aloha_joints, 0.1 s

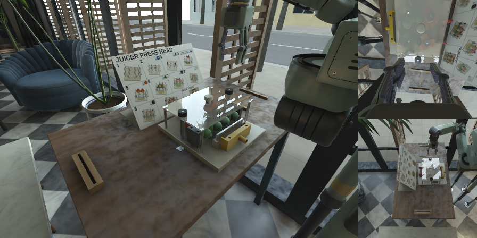R joints 90 111 -54 117 -53 109 126, 529 -138 270, 0 0 -100, 100 8 0, 60. Torso joints 611. Base. Camera 171 417 422, 64 -55 -54, -66 -75 -1
[1.568, 1.934, -0.944, 2.034, -0.933, 1.910, 2.190, 0.50, 0.611, 0.000, 0.000, 0.000]

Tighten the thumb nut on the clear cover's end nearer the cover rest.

done
